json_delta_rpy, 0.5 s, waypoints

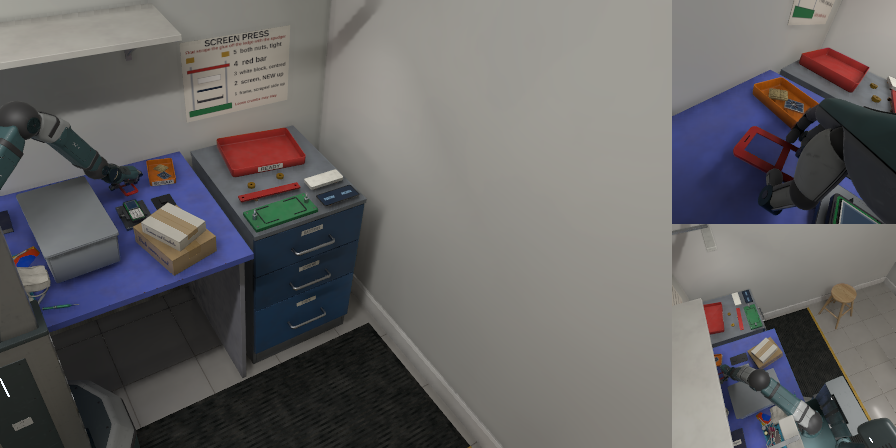R 469 -516 37, 39 5 -92, 13 -99 0, 26, tips 17 19 108, 16 75 108, 6 44 68. Base. Camera -1228 -138 1343, 59 -47 -66, -55 -83 9

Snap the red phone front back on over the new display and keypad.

{"arm": {"position": {"x": -105.2, "y": 12.0, "z": 13.5}, "rotation": {"roll": 0.1, "pitch": 0.6, "yaw": -7.1}, "grip": 0.12, "thumb": {"thumb_x": 0.1, "thumb_y": 16.4, "thumb_z": -5.9}, "index": {"index_x": 2.7, "index_y": -17.1, "index_z": -7.0}, "middle": {"middle_x": 0.0, "middle_y": 0.0, "middle_z": -4.8}}}
